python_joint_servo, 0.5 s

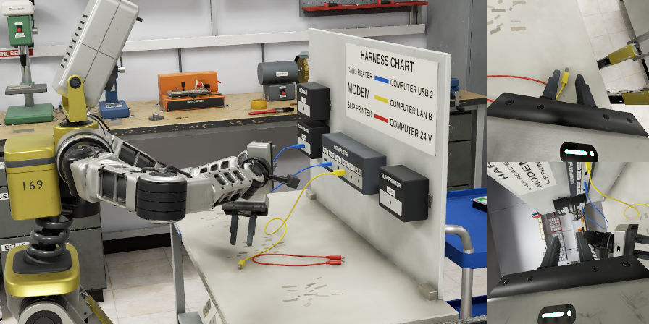R joints 99 72 -107 119 -141 -14 -42, 479 -127 1090, 53 85 0, 0 0 -100, 31. L joints 50 8 -48 82 78 -94 -61, 414 -64 866, -29 -54 -79, -88 48 0, 31. Torso joints 369. Base. Camera -10 -1727 1514, 25 94 -25, 96 -26 -4
right.servo_j([1.733, 1.251, -1.874, 2.085, -2.456, -0.238, -0.728])
right.gripper.move(0.031)
left.servo_j([0.872, 0.138, -0.838, 1.432, 1.354, -1.642, -1.067])
left.gripper.move(0.031)
torso.move(0.369)
base.move(0.000, 0.000, 0.000)

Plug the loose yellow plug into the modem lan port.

left.servo_j([0.815, 0.136, -0.867, 1.393, 1.307, -1.570, -1.112])
left.gripper.move(0.025)
